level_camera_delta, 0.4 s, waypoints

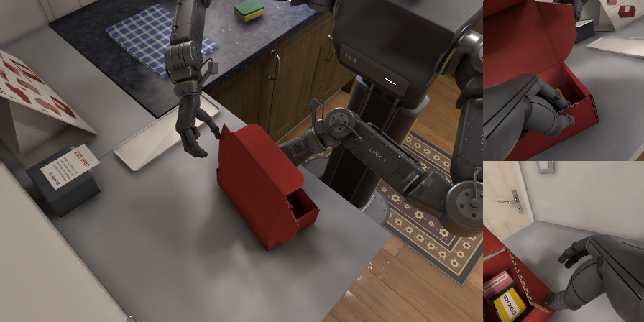R -56 703 540, 60 71 -38, -53 0 -85, 47, tips 13 11 104, 20 70 105, 5 71 106, -8 34 55, -18 33 50. L 98 790 559, -31 92 25, 83 14 53, 0, tips 13 -34 103, 20 -43 106, 5 -43 104, -8 -35 48, -18 -35 43. Base. Camera 841, 2 82 57, 100 -2 0

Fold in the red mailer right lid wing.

R522514504500500500506t498494500i500500500m500499500r500500499l500500500 L500504501500500499500t506463474i493524486m498517488r500499499l500500499
